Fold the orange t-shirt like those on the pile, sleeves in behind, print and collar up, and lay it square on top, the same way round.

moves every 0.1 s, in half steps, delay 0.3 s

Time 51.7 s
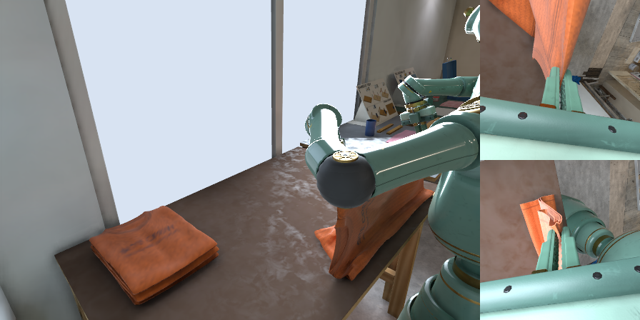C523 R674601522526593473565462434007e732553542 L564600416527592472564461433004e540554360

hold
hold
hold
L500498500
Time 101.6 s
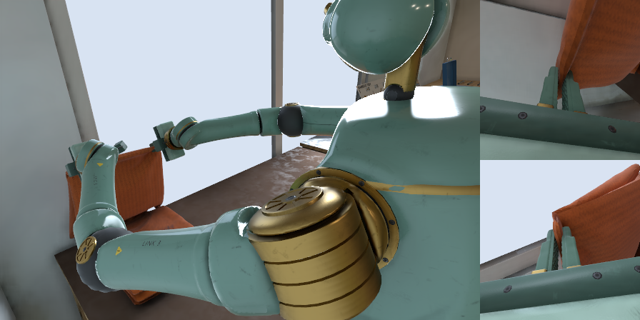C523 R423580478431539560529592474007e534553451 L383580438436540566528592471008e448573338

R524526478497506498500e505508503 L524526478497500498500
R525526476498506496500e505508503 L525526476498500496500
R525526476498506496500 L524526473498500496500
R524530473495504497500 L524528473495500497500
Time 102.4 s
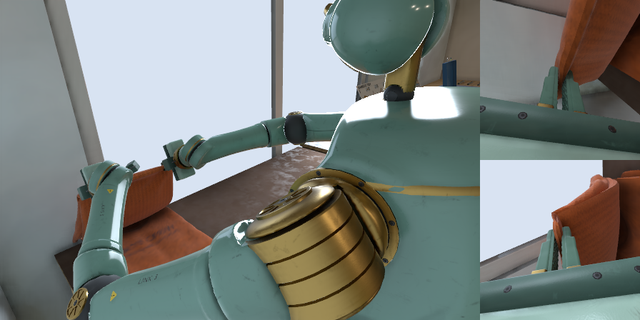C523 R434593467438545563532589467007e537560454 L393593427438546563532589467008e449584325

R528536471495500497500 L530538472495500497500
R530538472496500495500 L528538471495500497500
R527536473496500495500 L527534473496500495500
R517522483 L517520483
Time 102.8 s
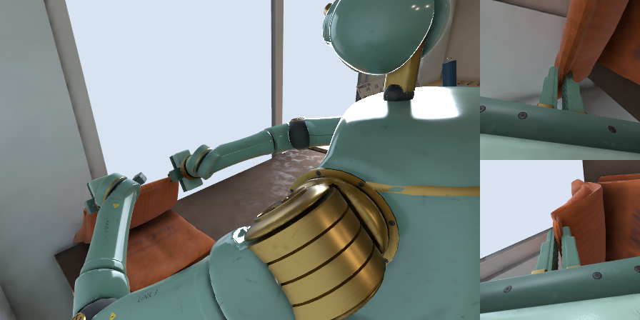C523 R440600461439549562534587464007e540565455 L399600421440550562534587464008e450589319

L506506495
hold
hold
hold
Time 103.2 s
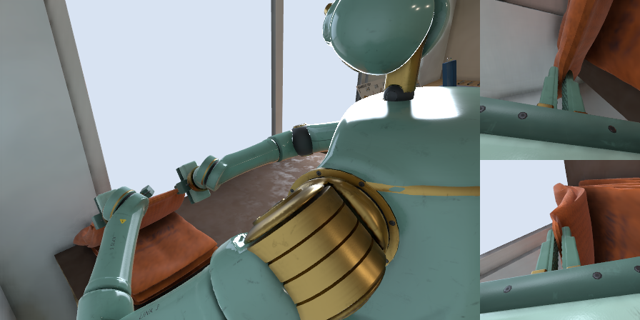C523 R445607455441553561537585462007e542570455 L405607416441553561537585462008e452592313

R501498498
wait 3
R510510490498500499500e502500501 L510510490498500499500
R518522481 L518522481
R522526479498502499500 L521526478498500499500
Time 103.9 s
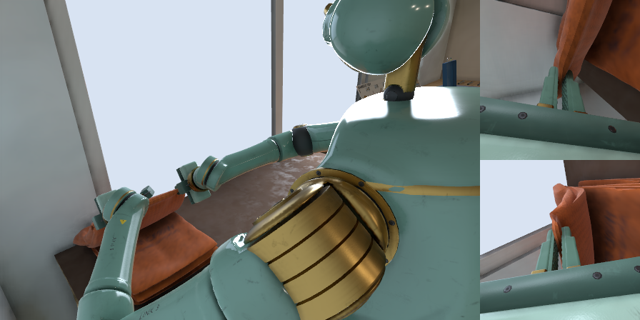C523 R445607455441553561537585462007e542570455 L405607416441553561537585462008e452592313

R521526481 L521526481498500499500
R520526482498500499500 L520526482498500499500
R520526482497500498500 L521526481497500498500
R521524481 L521524481
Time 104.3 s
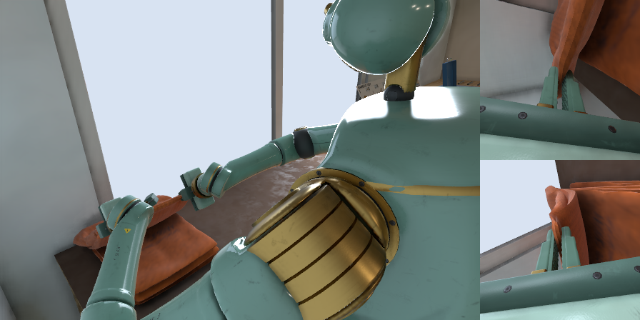C523 R449612452442554560537584461007e543571455 L408612412441554560538584461008e453594310

R521526481 L518526481
R520526482498500499500 L518528481498500499500
R520528482 L520526482
R520528482 L521528481498500499500
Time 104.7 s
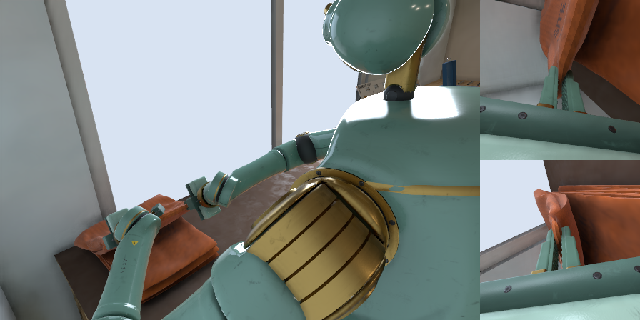C523 R453618448442555560538583460007e545576454 L412618408442556560539583460008e456597306

R520528480500500497500e503512495 L520528480
R518526481 L518526481
R517526483498500499500 L517526483498500499500
R517526483 L516524484
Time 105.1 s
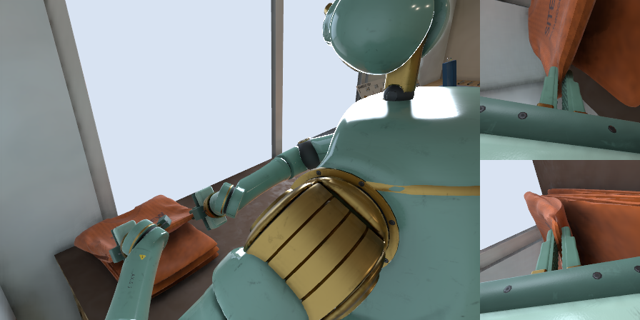C523 R457624444442556559539583459007e547580453 L417624404443557559539582459008e458599301

R515522486 L515522486
R514520488 L514520488
R514518488 L512520487
R511516488 L511518488
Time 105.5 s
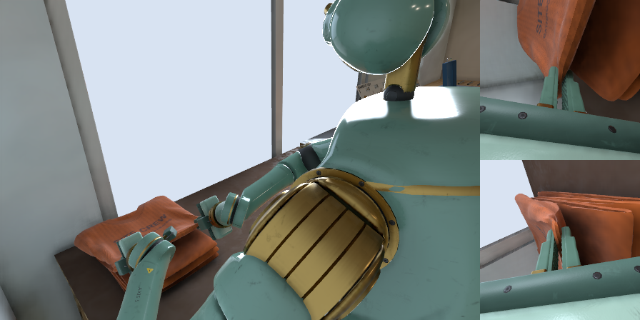C523 R460629441443557559540582459007e548583452 L420629401443557559540582459008e461601297

R511516488 L510516490
R510516490 L510514490
R509514491 L510516490e501500491
R509514491 L509514491
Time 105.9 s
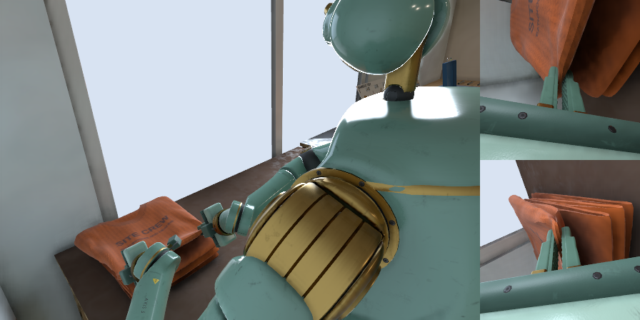C523 R463633438443557559540582459007e549586451 L422634399443557559540582459008e463603295

R507512493 L506510495
R505506496
L503502500
hold
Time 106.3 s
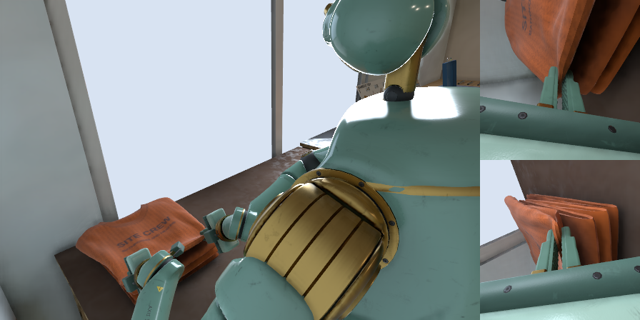C523 R465637436443557559540582459007e550588450 L424637397443557559540582459008e464603293

L501500498
R501500498500500500510 L501498498500500500505
hold
L501500498500500500505
R503502500 L501500498
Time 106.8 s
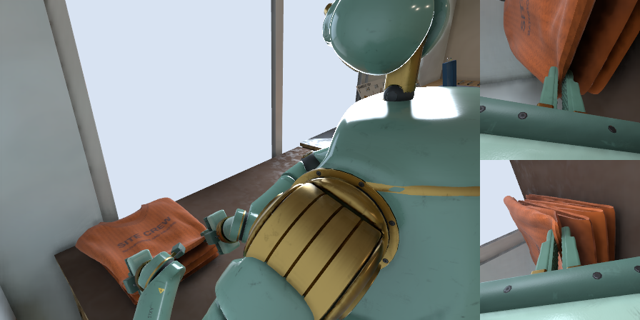C523 R465638436443557559540582459007e550589449 L425638396443557559540582459008e464603292

R503500500498500499505 L501498498500500500505
R504498498 L502496497
R505500496500500500503 L504498498
R507498493e497496500 L506498495
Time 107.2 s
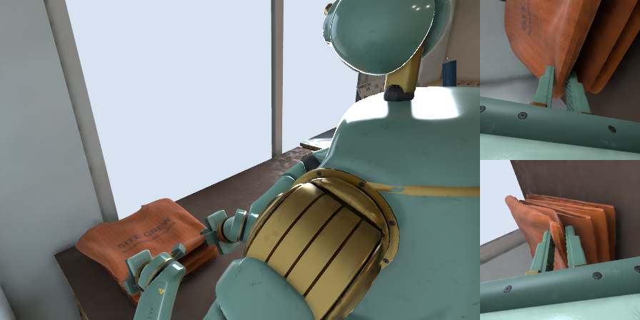C523 R465638436443557559540582459017e550589449 L425638396443557559540582459018e464603292

R510500490e500498500 L509498491500500500503
R513498485 L512496487
R518498481498500499503 L517496483
R521498478 L521496481
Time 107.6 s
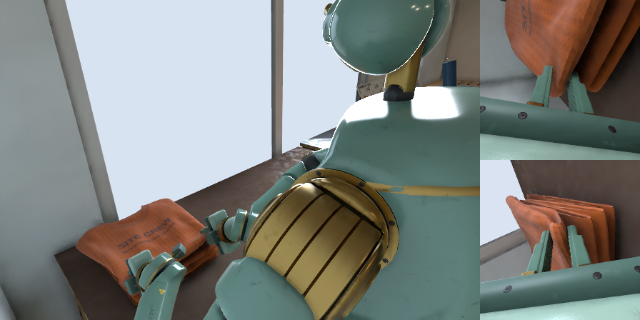C523 R466637435443557559539582459023e550589450 L425638395443557559540582459023e464603291

R524498478 L522496479
R522494479 L521496478
R520494480 L520496480500500500503
R518494481 L518494481
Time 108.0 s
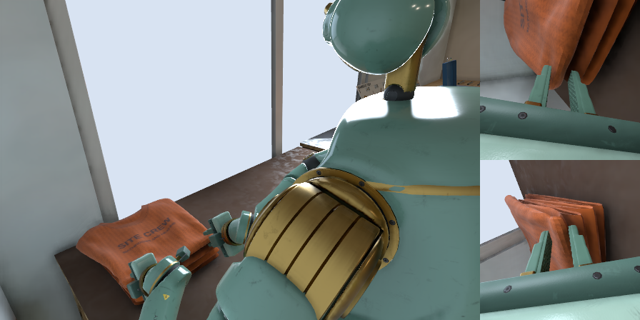C523 R469637431443557559540582459026e552590449 L429637392443557559540582459026e466603288

R517494483501500498503 L517492483
R512494487 L514494488
R507490490500500500506e498500499 L507492493500500500507
R505486496e498494503 L502488497498500499500
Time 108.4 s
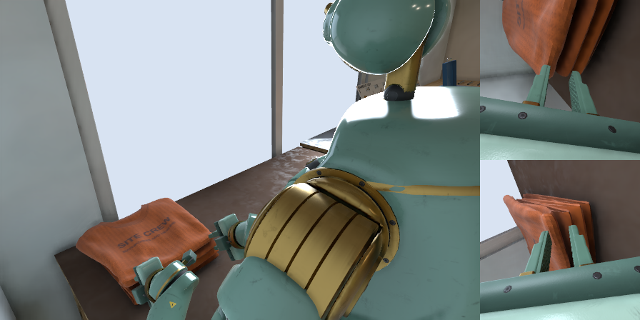C523 R474636427443557558540582459026e554593448 L433636387443557559540582459029e467603283

R503480500498500499510 L501480498497500498510
R502470501495500497500 L501470498496500495500
R502462501495500494512 L500462497496500495512
R503456502495500494500 L497454498495500494500
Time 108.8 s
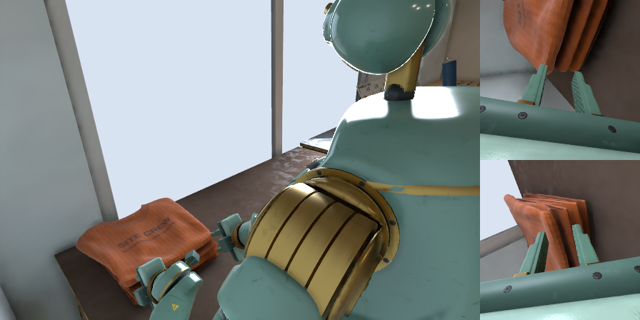C523 R476634425443558559540582459035e554594448 L435634386443558559540582459036e468602281

R502450504493500493511 L497448498493500493511
R502446504491500491500 L498446499491500491500
R503444502491502491509e491488506 L497446498490500493509
R503446502493502493500 L498446496490500493500
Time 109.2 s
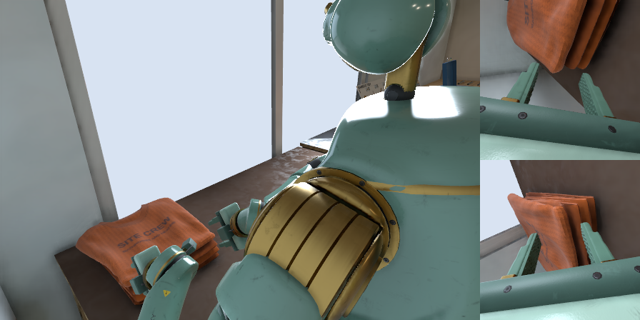C523 R476626425445562556543578456057e554593449 L435626385445562557543579456058e464599282

R502446504493500493506 L497446498491500491505
R502448504493500493500 L497448500491500491500
R499450504493500493505 L497448500493500493506
R497450508492500494500 L493448503493500493500
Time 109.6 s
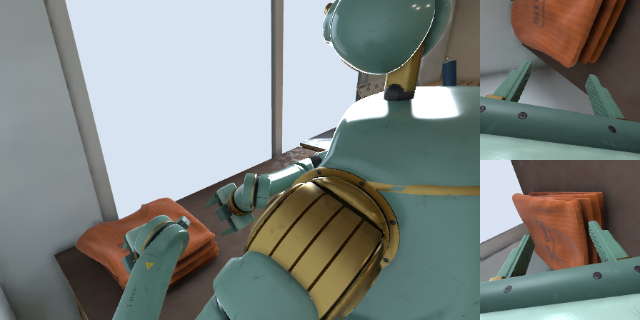C523 R477614426449569552548573451077e553590450 L434615384449568552547573451078e459596286

R496450509494502495506e478462514 L489450505493500493505
R495448511495502494500e474438526 L487450505493500493500
R491448513493500493504e476426530 L485448507493500493505
R488446516491500491500e482418532 L483446510491500491500
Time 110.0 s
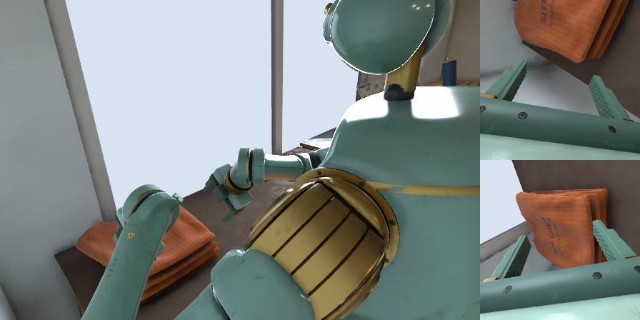C523 R477605427453574548552567447088e550588450 L433605384453573549551568447089e453591292

R487446518491500491504e486414529 L482446512491498491504
R486446519493500493500e489420522 L481444513493498493500
R485444521493500493504e493426517 L478444514493500493504
R484442523490500493500 L477444515493500493500
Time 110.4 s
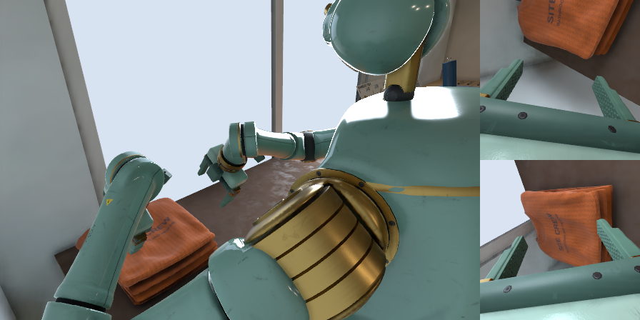C523 R475594429457579544555562444098e545573456 L430594386457579545555562444099e447584299

R481442523490500493500 L476444517493500493500
R481444523491500491500 L474442519493500493500
R480442525493500493504 L474440519491500491504
R479440526492500494500 L472440519491500491500
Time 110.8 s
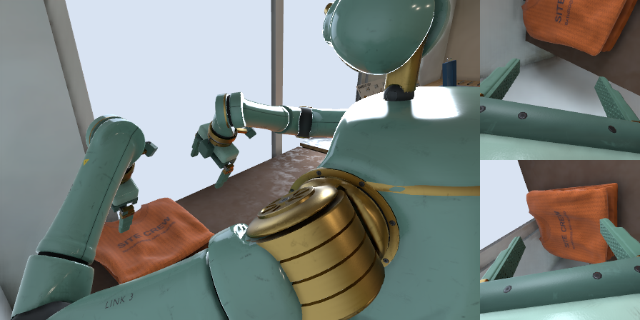C523 R471580435462584539559554440106e543557460 L425580389462584539559554440107e441573308

R480444525492500494500 L474442519492500494500
R488464516 L485464511
L496486502500500500500
R501498498500500500500
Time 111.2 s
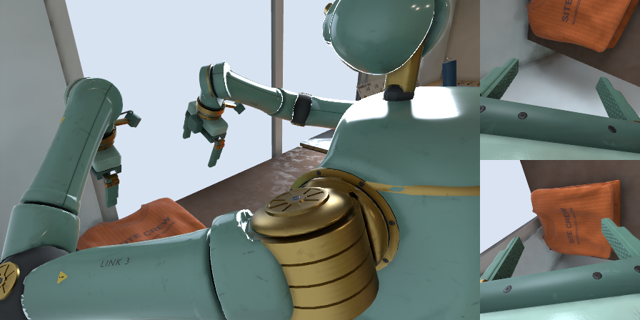C523 R466568440468589533562546436110e540547459 L418568394468589533562546437110e438560316

R501498498
L500500500
hold
hold
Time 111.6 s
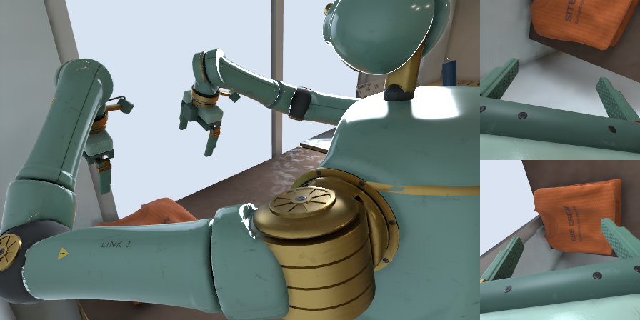C523 R465563442469590531563544435110e539544458 L416563395469590531563544436110e438555319

hold
hold
hold
hold
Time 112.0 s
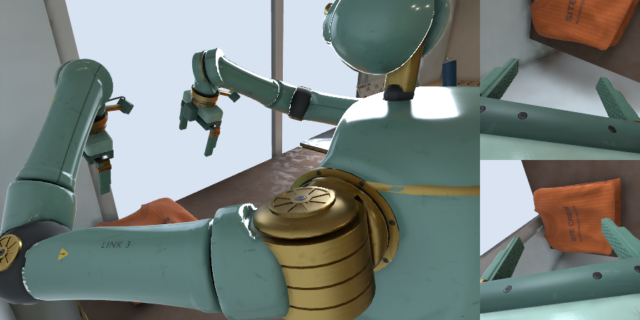C523 R465563442469590531563544435110e539543458 L416563395469590531563544436110e438555319

hold
hold
hold
hold
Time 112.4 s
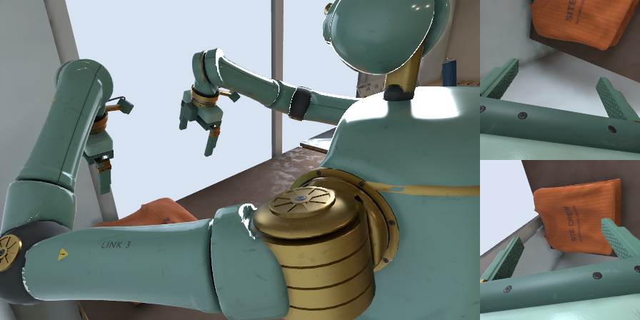C523 R465563442469590531563544435110e539543458 L416563395469590531563544436110e438556319

hold
hold
hold
hold
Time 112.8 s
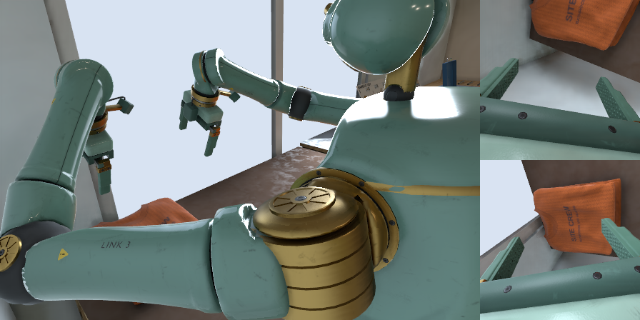C523 R465563442469590531563544435110e539543458 L416563395469590531563544436110e438556319

done
